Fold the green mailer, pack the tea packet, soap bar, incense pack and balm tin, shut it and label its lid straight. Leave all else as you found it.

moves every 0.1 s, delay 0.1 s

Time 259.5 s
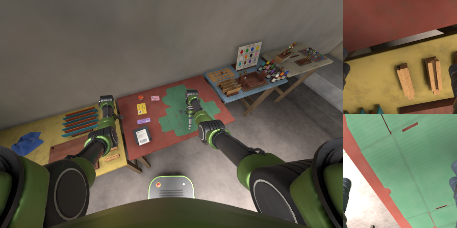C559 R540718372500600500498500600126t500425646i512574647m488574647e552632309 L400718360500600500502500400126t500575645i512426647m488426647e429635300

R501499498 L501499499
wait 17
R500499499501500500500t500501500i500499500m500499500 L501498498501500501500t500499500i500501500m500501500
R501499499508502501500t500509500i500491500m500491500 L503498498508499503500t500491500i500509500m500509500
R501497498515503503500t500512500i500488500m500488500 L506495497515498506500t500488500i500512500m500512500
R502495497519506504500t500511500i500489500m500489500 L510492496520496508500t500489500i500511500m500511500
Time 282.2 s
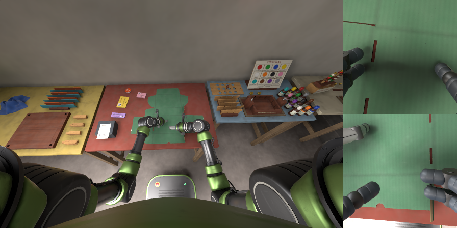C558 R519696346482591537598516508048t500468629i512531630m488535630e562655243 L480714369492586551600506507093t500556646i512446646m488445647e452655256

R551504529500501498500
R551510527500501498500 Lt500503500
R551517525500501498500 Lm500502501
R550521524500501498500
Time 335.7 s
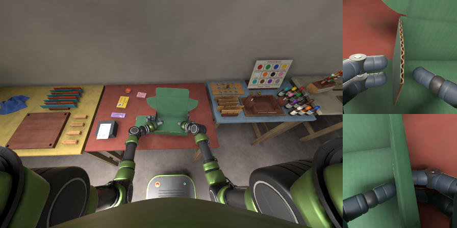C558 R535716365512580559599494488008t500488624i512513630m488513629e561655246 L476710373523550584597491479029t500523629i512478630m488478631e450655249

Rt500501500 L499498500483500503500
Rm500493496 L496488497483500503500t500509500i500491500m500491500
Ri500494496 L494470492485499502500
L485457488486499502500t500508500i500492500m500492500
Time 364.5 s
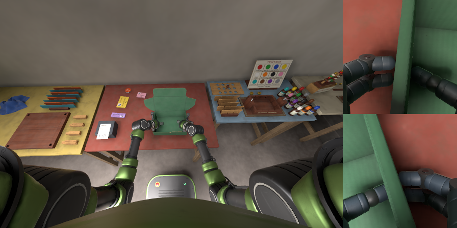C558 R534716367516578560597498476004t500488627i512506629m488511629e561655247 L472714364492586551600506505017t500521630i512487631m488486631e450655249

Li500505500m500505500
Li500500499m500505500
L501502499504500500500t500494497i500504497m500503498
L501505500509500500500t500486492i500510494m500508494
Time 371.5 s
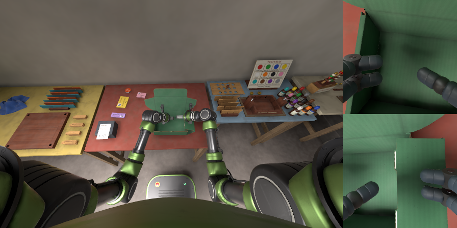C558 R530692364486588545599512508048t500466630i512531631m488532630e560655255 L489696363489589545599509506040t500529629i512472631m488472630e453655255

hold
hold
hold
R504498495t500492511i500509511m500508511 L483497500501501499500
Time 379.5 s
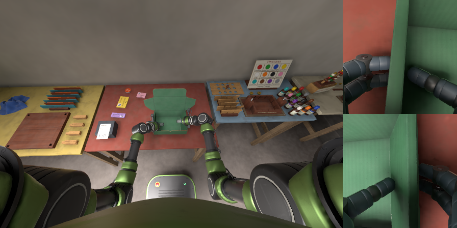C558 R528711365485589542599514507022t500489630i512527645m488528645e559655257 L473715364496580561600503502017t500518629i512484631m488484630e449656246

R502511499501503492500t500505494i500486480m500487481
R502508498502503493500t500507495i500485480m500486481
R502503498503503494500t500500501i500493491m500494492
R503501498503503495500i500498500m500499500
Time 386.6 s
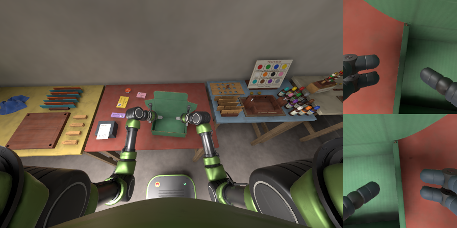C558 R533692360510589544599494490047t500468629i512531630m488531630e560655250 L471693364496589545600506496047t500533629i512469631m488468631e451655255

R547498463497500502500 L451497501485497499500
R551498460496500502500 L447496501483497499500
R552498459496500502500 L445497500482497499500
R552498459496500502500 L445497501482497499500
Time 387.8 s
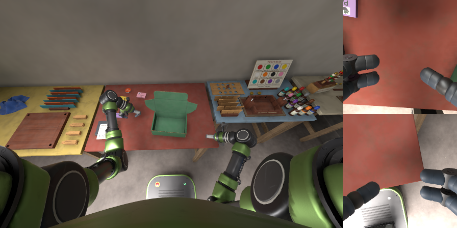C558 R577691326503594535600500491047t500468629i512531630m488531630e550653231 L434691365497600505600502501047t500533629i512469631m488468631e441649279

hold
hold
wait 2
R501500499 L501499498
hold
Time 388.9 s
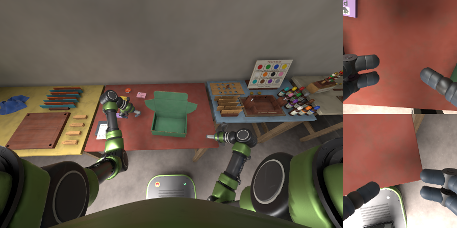C558 R578691325504594534600499491047t500468629i512531630m488531630e550653231 L434691364497600505600503501047t500533629i512469631m488468631e441649279

B521519492
B531528488
B538534484
B543538482
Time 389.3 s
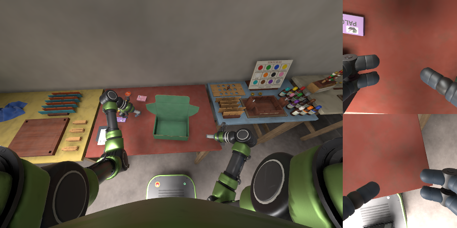C558 R577691326503594534600500491047t500468629i512531630m488531630e551654231 L433690365497600506600503501047t500533629i512469631m488468631e441649278

B545540482
B543538482
B538534484
B531528487
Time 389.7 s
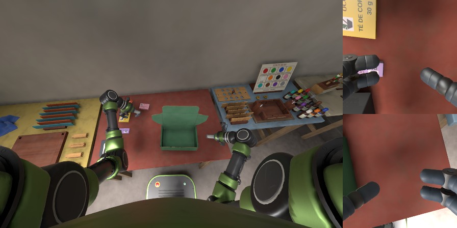C559 R578691325504594534600499491047t500468629i512531630m488531630e554653229 L435691364498600505600502501047t500533629i512469631m488468631e443649276

B522520491
B512510495
hold
hold
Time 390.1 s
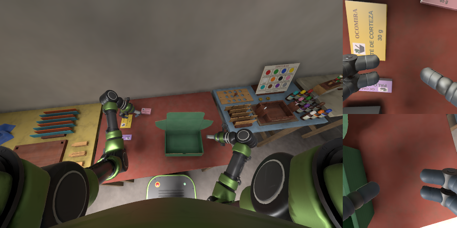C559 R579691324504594534600499491047t500468629i512531630m488531630e552653230 L435691363498600505600502501047t500533629i512469631m488468631e442649277

hold
hold
hold
hold
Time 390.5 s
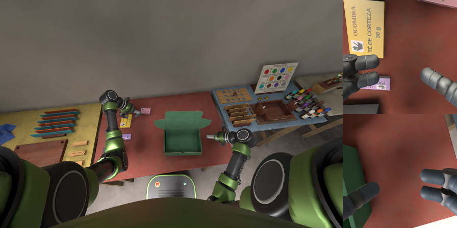C558 R577691326504594534600499491047t500468629i512531630m488531630e550653232 L434691365497600505600503501047t500533629i512469631m488468631e440649280

hold
hold
hold
L482507504t500508511i500491511m500492511
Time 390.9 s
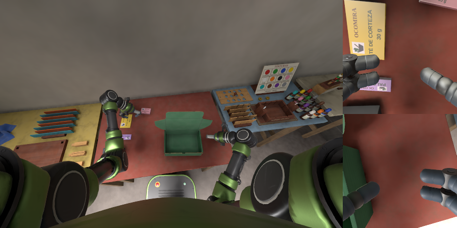C558 R578691325504594534600499491047t500468629i512531630m488531630e551653231 L435691364497600505600503501047t500533629i512469631m488468631e441649279

L463515510t500515516i500483516m500483516
L449521515500499500500t500521514i500477514m500477514
L448521514t500515507
L463514509t500510502
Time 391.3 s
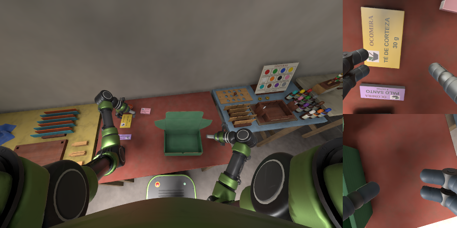C558 R578691325504594534600499491047t500468629i512531630m488531630e550653231 L422696368498600505600502501084t500550645i512449646m488449646e437647283

L481506504
L495501500
hold
Lt500501500
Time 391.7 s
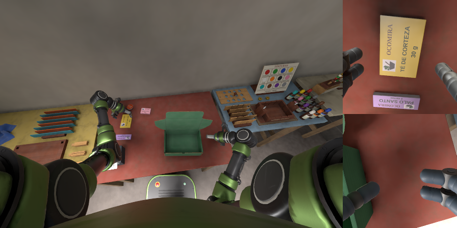C558 R578691325504594534600499491047t500468629i512531630m488531630e551653231 L416699370497600505600502502095t500556645i512444647m488444647e433644287

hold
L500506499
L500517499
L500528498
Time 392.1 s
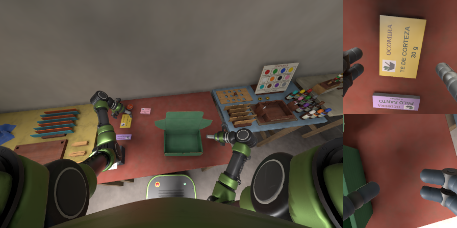C558 R578691325504594534600499491047t500468629i512531630m488531630e551653231 L416700370497600505600503502096t500557646i512444647m488444647e433644287

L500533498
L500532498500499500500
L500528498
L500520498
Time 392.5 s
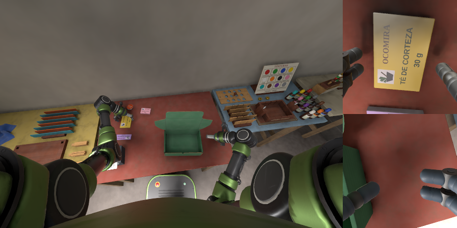C558 R578691325504594534600499491047t500468629i512531630m488531630e551653231 L415712369497600505600503502096t500557646i512444647m488444647e432644287

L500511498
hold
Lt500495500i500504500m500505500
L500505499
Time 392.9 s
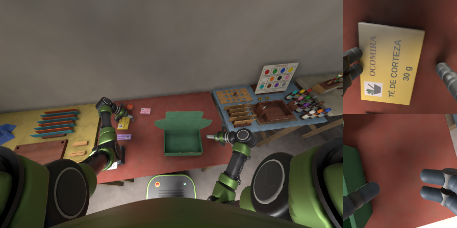C558 R578691326504594534600499491047t500468629i512531630m488531630e550653232 L415714370496600505600504503096t500557646i512444647m488443646e432644288

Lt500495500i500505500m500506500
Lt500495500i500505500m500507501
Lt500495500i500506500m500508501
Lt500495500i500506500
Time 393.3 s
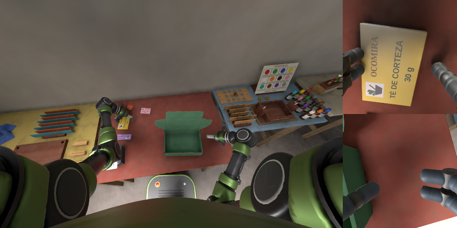C558 R578691326504594534600499491047t500468629i512531630m488531630e551653232 L415714370495600505600505503086t500550645i512447646m488446645e432644288

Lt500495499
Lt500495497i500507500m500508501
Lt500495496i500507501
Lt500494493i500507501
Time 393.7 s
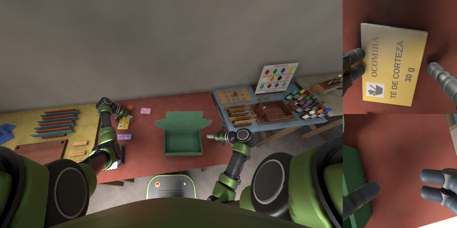C558 R578691326504594534600499491047t500468629i512531630m488531630e551653232 L415714370495600505600505503080t500544644i512448646m488447645e432644288

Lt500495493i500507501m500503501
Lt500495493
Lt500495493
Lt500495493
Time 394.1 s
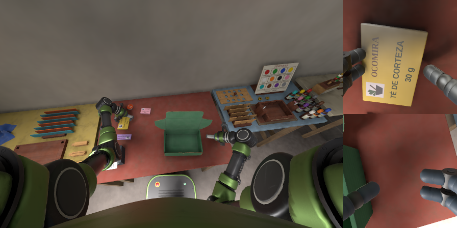C558 R578691326504594534600499491047t500468629i512531630m488531630e551653232 L415714370495600505600505503072t500537635i512449646m488446645e432644288

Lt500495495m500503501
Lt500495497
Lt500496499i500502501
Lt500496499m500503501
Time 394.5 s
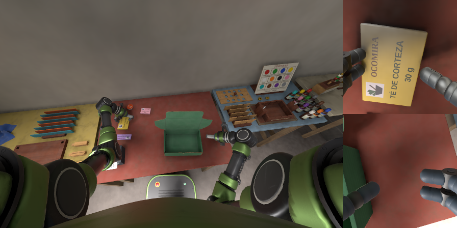C558 R578691326504594534600499491047t500468629i512531630m488531630e551653232 L415714370495600505600505503067t500531630i512449646m488446645e432644288

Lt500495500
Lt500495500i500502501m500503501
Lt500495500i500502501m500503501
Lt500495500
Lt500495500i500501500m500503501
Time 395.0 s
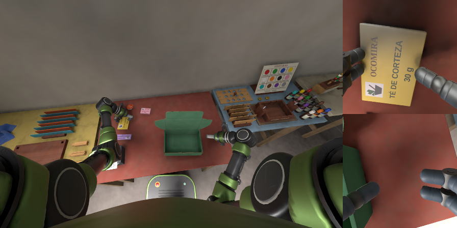C558 R578691326504594534600499491047t500468629i512531630m488531630e550653232 L415714370495600505600505503062t500525630i512448646m488445646e432644288

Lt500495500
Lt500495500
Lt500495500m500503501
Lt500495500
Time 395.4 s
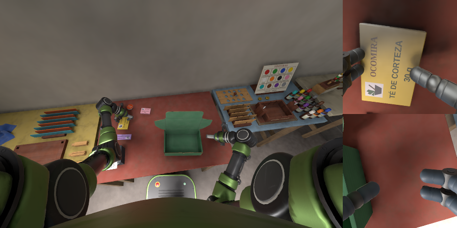C558 R578691326504594534600499491047t500468629i512531630m488531630e550653232 L415714370495600505600505503056t500520629i512447646m488445646e432644288

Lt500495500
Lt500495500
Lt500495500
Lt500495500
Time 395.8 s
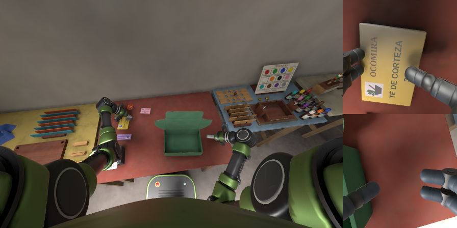C558 R578691326504594534600499491047t500468629i512531630m488531630e550653232 L415714370495600505600505503051t500514629i512447646m488445646e432644288

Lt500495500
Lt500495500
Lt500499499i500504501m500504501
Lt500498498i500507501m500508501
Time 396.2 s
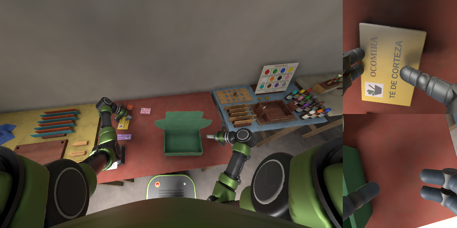C558 R578691326504594534600499491047t500468629i512531630m488531630e550653232 L415714370495600505600505503045t500508630i512447646m488445646e432644288

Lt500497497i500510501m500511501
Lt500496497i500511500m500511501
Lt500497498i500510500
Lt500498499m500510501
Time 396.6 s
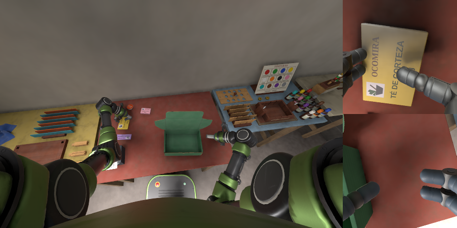C558 R578691326504594534600499491047t500468629i512531630m488531630e551653232 L415714370495600505600505503038t500504626i512451646m488448646e433644288

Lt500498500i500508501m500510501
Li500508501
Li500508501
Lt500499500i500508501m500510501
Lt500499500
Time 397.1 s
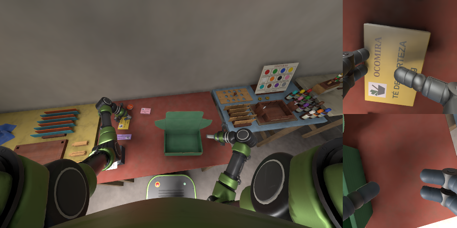C558 R578691326504594534600499491047t500468629i512531630m488531630e551653232 L414714370495600505600505503034t500502626i512453646m488450646e432644288

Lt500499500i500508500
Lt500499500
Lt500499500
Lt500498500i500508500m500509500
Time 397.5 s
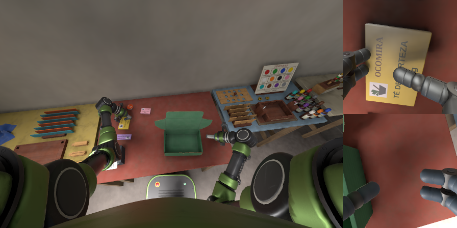C558 R578691326504594534600499491047t500468629i512531630m488531630e551653232 L414714370495600505600505503031t500501626i512455646m488451646e432644288

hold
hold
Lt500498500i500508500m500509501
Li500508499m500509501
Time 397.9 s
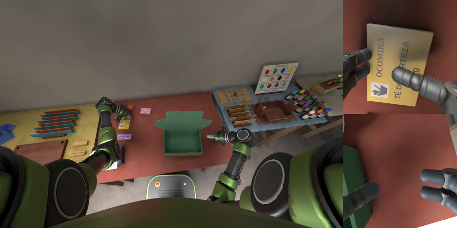C558 R578691326504594534600499491047t500468629i512531630m488531630e551653232 L414714370495600505600505503028t500499626i512456646m488453646e432644288

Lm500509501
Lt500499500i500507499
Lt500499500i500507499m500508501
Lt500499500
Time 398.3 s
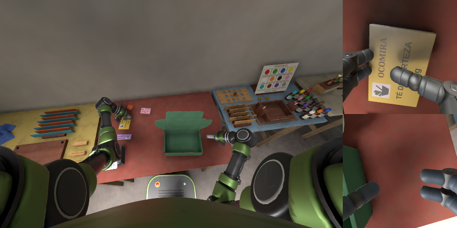C558 R578691326504594534600499491047t500468629i512531630m488531630e551653232 L414714370495600505600505503024t500498626i512459645m488455646e432644288

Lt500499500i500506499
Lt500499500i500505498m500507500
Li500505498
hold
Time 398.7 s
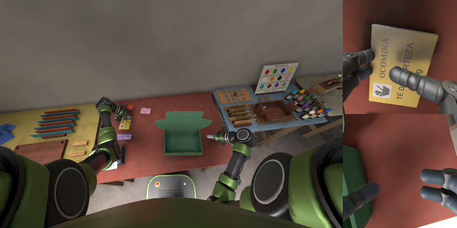C558 R578691326504594534600499491047t500468629i512531630m488531630e551653232 L415714370495600505600505503021t500497626i512461644m488457646e432644288

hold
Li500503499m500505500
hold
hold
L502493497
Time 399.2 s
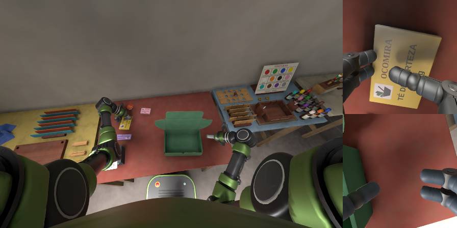C558 R578691326504594534600499491047t500468629i512531630m488531630e551653232 L415714370496600505600504502018t500496626i512463643m488459645e432644288

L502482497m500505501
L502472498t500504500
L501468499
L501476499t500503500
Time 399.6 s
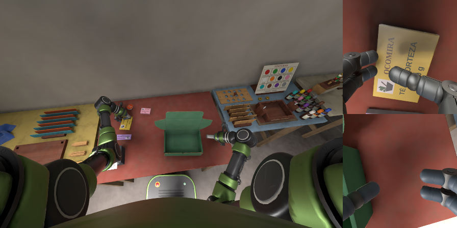C558 R578691325504594534600499491047t500468629i512531630m488531630e551653231 L415710369497600505600503502016t500497626i512465643m488464645e433644287

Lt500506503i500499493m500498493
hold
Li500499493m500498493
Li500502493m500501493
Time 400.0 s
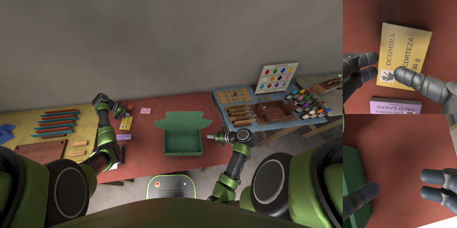C558 R578691325504594534600499491047t500468629i512531630m488531630e551653231 L415704369497600505600503502021t500503628i512466638m488464641e433644286

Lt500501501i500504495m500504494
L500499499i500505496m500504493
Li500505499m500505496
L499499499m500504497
